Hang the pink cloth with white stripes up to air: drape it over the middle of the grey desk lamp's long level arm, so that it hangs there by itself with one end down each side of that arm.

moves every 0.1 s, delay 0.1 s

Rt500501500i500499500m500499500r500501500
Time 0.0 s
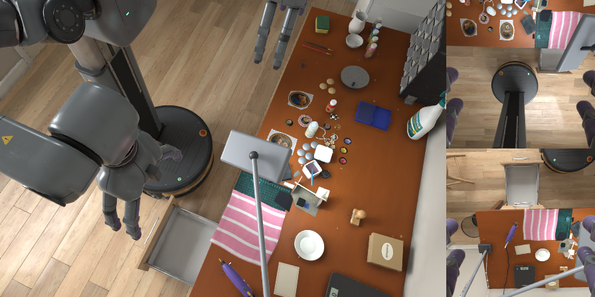C565 R462647300500600500540500592151t522413676i522587676m478587676r478413676e361581335 L533631387500600500460500408151t522588676i522412676m478412676r478588676e521582492

R502510500500498499500t500509500i500491500m500491500r500509500
R506527500499496497500t500512500i500488500m500488500r500512500
R509540500499494495500t500511500i500489500m500489500r500511500 L500500500
R511546500498492494500t500507499i500490499m500490499r500510499
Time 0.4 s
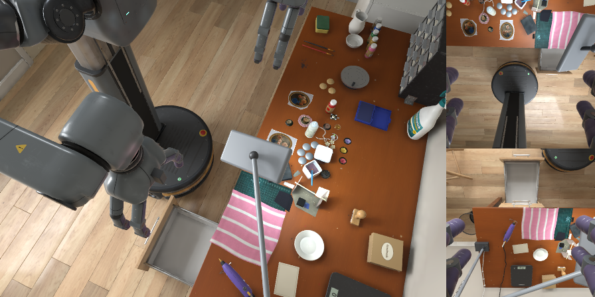C565 R464655300503600499536500593135t522423676i522577676m478577676r478423676e361583334 L533631388500600500460500408151t522588676i522412676m478412676r478588676e521582492

R511548500498492494500t500505500i500489500m500489500r500511500
R511548500499493494500t500505500i500489500m500489500r500511500
R511549500499492495500t500507500i500488500m500488500r500512500
R511549500498492496500t500508500i500489500m500489500r500511500
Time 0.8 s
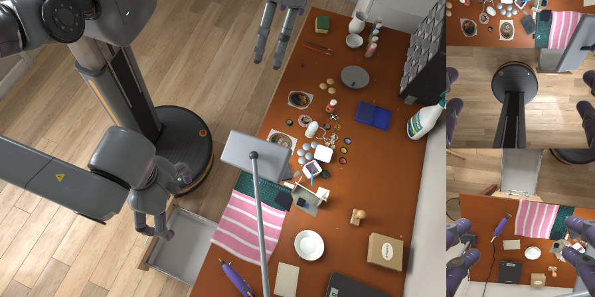C565 R469677299511599499524499597114t522430676i522564676m478564676r478436676e361590329 L533631387500600500460500408151t522588676i522412676m478412676r478588676e521582492

R512549500498493497500t500508500i500489500m500489500r500511500
R512549500499493498500t500508500i500488500m500488500r500512500
R512549499499493499500t500509500i500488500m500488500r500512500
R512549499499493499500t500509500i500488500m500488500r500512500
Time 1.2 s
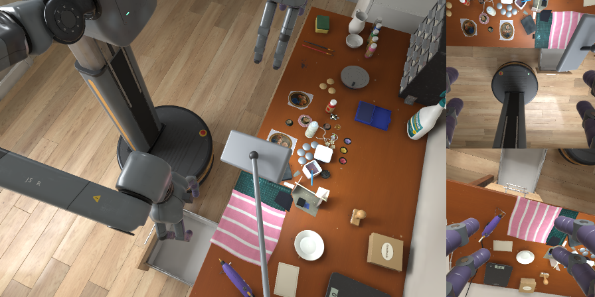C565 R474699299515599499512499599090t522441676i522550676m478550676r478450676e365600322 L533631388500600500460500408151t522588676i522412676m478412676r478588676e521582492

R512549500499493500500t500509500i500495500m500495500r500505500
R512549500499494501500t500510500i500495500m500495500r500505500
R512549500499494502500t500512500
R512549499499494503500t500503500i500493499m500493499r500507499
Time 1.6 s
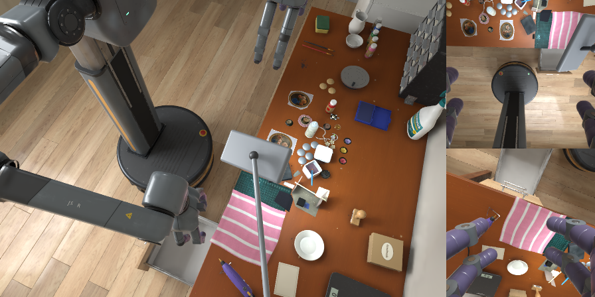C565 R480721299514599500502500600069t522453676i522541676m478541676r478459676e371618315 L533631388500600500460500408151t522588676i522412676m478412676r478588676e521582492

R512549499498494503500t500510498i500482496m500482496r500518496
R512549499498494503500t500503500i500497500m500497500r500503500
R512549499499494504500i500506501m500506501r500494501
R512549500499494504500i500510502m500510502r500490502e524545507
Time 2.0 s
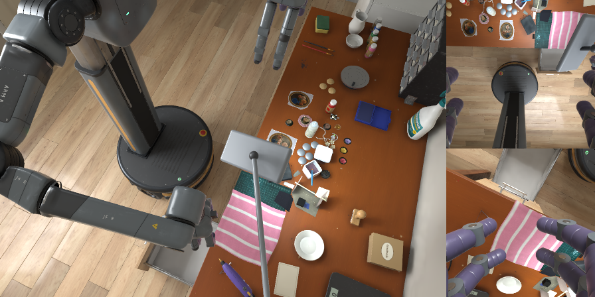C565 R485744299509600501492500600051t522462675i522531675m478531675r478469675e377646314 L533631387500600500460500408151t522588676i522412676m478412676r478588676e521582492

R513548500498494504500
R512547499498494504500
R511543500499494503500
R509536500499495502500
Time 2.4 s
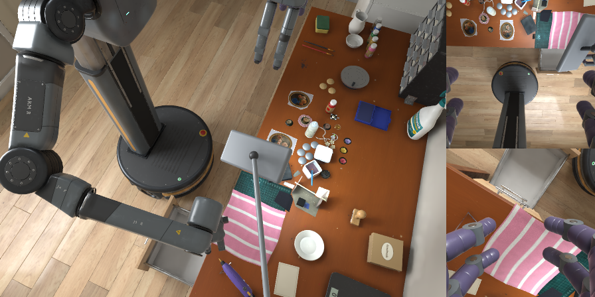C565 R490765299502600501482499598059t522461676i522539676m478539676r478461676e388665318 L534631388500600500460500408151t522588676i522412676m478412676r478588676e521582492

R505523499499497502500
R502509499
R500501500
hold
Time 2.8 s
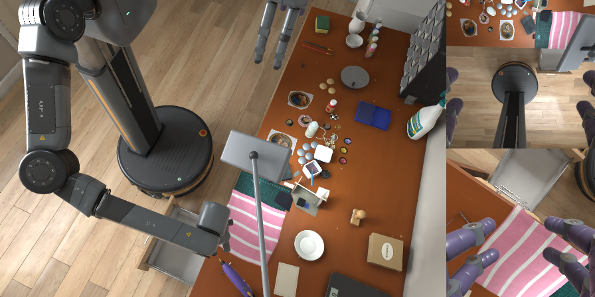C565 R492774299500600501478499597059t522461676i522539676m478539676r478461676e395672321 L534631387500600500460500408151t522588676i522412676m478412676r478588676e521582492

hold
hold
R502503500
R511516502
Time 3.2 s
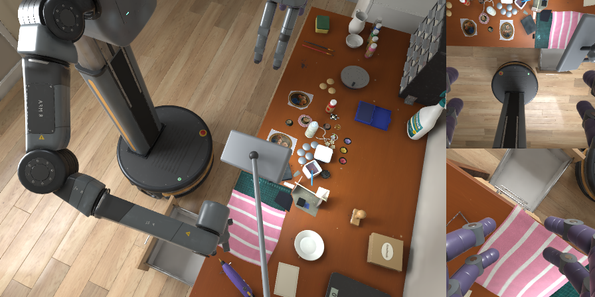C565 R492774299500600500478500598059t522461676i522539676m478539676r478461676e395672321 L533631387500600500460500408151t522588676i522412676m478412676r478588676e521582492

R519529504
R521532505499500500500
R518529505
R513524504499500499500
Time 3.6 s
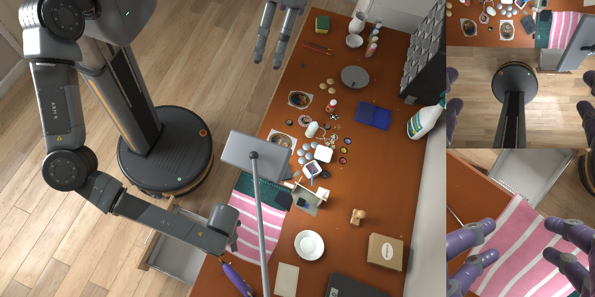C565 R500786300499600501478499598060t522461676i522539676m478539676r478461676e404679325 L533631387500600500460500408151t522588676i522412676m478412676r478588676e521582492

R508520502
R504517501
R502515501
R500510500
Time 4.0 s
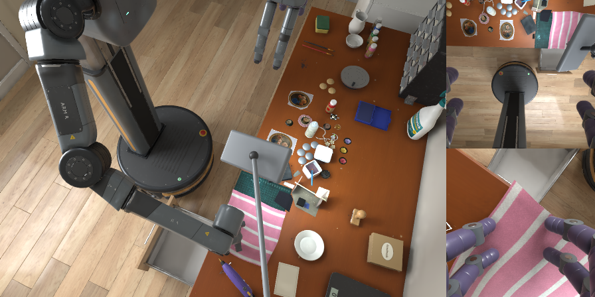C565 R503795301500600500478500598060t522461676i522539676m478539676r478461676e411683329 L533631388500600500460500408151t522588676i522412676m478412676r478588676e521582492

R500508500
R499507500
R499506500
hold
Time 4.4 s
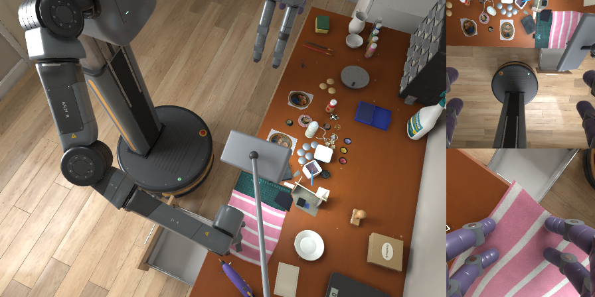C565 R503795301501600500478500598060t522461676i522539675m478539676r478461676e412684330 L533631388500600500460500408151t522588676i522412676m478412676r478588676e521582492

Rm500501500r500499500
hold
hold
Rt500505500i500496501m500496501r500504501
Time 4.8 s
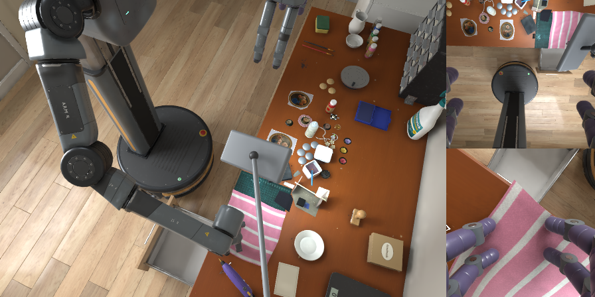C565 R503795301500600500478500598060t522461676i522539675m478539676r478461675e412684329 L533631388500600500460500408151t522588676i522412676m478412676r478588676e521582492

R499505500
Rt500505500i500496501m500495501
Rt500505500i500495500m500495500r500505500
Rt500505500i500495500m500494500r500505500
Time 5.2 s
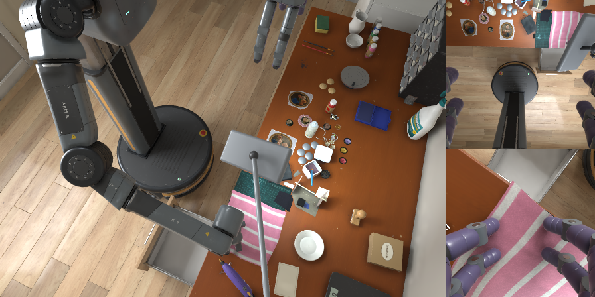C565 R504795301501600500478500598052t522466676i522537676m478536676r478463676e412684329 L533631388500600500460500408151t522588676i522412676m478412676r478588676e521582492

R499505500t500505500i500495500m500494500r500506500
Rt500505500i500495500m500494500r500505500
Rt500505500i500495500m500494500r500505500
Rt500505500m500495500r500505500
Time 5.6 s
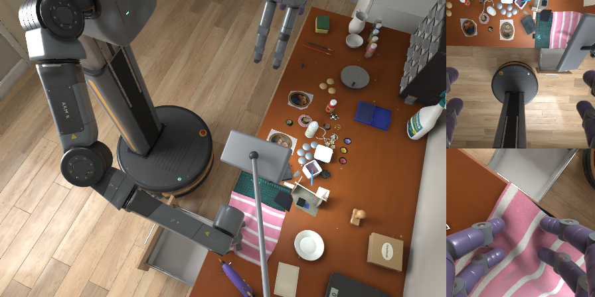C565 R504795301501600500478500598041t522473676i522533676m478531676r478469676e412684329 L533631388500600500460500408151t522588676i522412676m478412676r478588676e521582492

Rt500505500i500496500m500495500r500505500
Rt500505500i500496500m500495500r500505500
R499506500t500505500i500496500m500495500r500505500
Rt500505500i500496501m500495500r500505500
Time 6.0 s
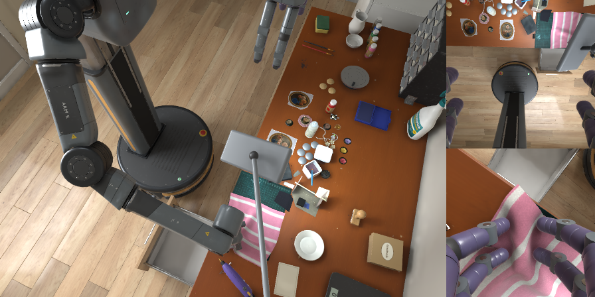C565 R504795301501600500478500598032t522478676i522529675m478525676r478474676e412684329 L533631388500600500460500408151t522588676i522412676m478412676r478588676e521582492

R498505500t500506500i500496501m500495500r500505500
R498505501i500496500m500496500r500505500
Rt500500499i500496500m500495500r500505500
Rt500498500i500496500m500495500r500505500
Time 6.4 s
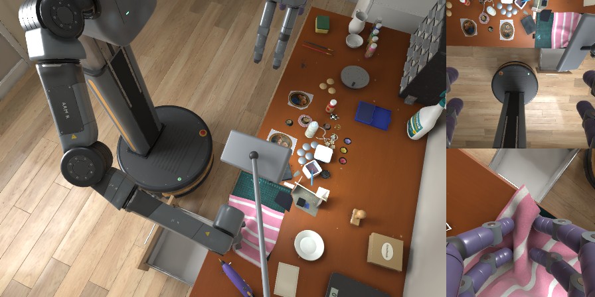C565 R504795301500600500478500598022t522484676i522525675m478520676r478480676e412684329 L533631388500600500460500408151t522588676i522412676m478412676r478588676e521582492

Ri500496500r500505500
R499506500m500496500r500504500
Ri500497500m500496500r500504500
R499505500i500497501m500496501r500504501
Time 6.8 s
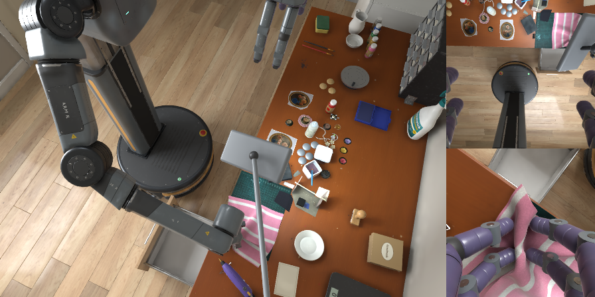C565 R504795301500600500478500598019t522483675i522521675m478515675r478486675e412684329 L533631388500600500460500408151t522588676i522412676m478412676r478588676e521582492

Ri500497501m500496501r500504501
Ri500497501m500496500r500504500
Ri500496500m500495500r500505500
Ri500496500m500495500r500505500
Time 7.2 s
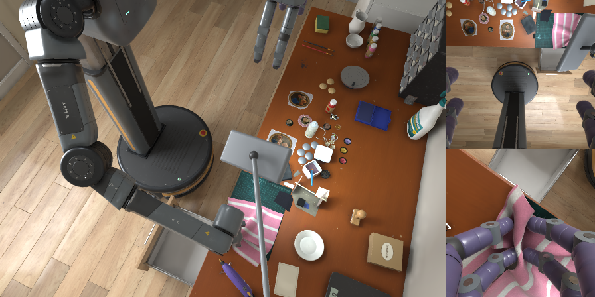C565 R504795301501600500478501598015t522482676i522517675m478510676r478490676e412684329 L533631388500600500460500408151t522588676i522412676m478412676r478588676e521582492

Ri500496500m500495500r500505500
Ri500496501m500499500r500500499
Ri500496500r500500499
R498505500i500496500
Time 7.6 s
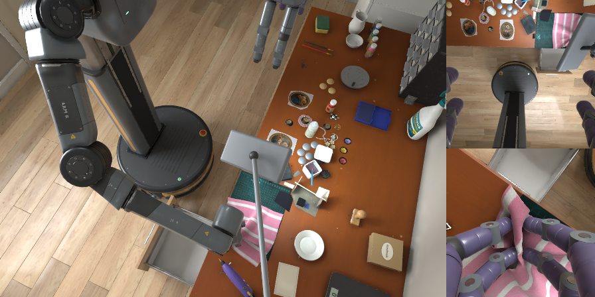C565 R504795301501600500478501598011t522482676i522512676m478509676r478490676e411684329 L533631388500600500460500408151t522588676i522412676m478412676r478588676e521582492

R498505500i500496501
Ri500496501
Ri500496500
Ri500495500
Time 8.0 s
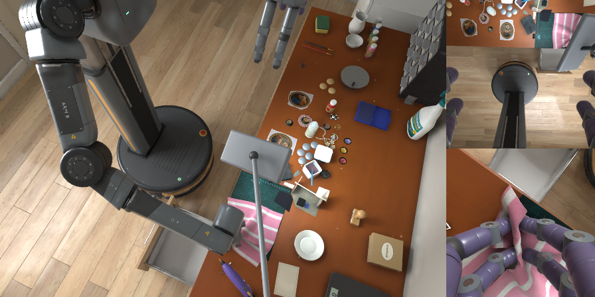C565 R504795301501600500478501598006t522482676i522507676m478509676r478489676e411684329 L533631388500600500460500408151t522588676i522412676m478412676r478588676e521582492

Rt500501499i500499499m500498499r500502499
Rt500511496i500487493m500484493r500516493
Rt500520491i500476485m500472485r500528485
Rt500524489i500469480m500465479r500535479
hold
Rr500535480
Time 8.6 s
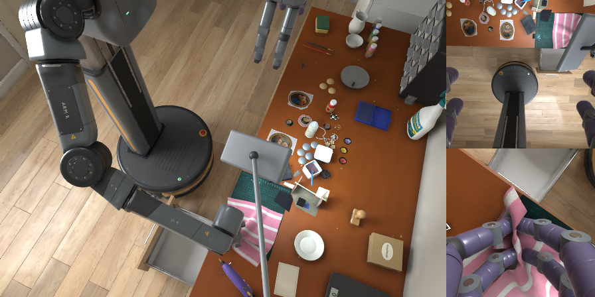C565 R504795301501600499478501598000t522485675i522503674m478508675r478490675e411684329 L533631388500600500460500408151t522588676i522412676m478412676r478588676e521582492

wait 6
R499491500
R499480500
R500469499
R498462499500501499500
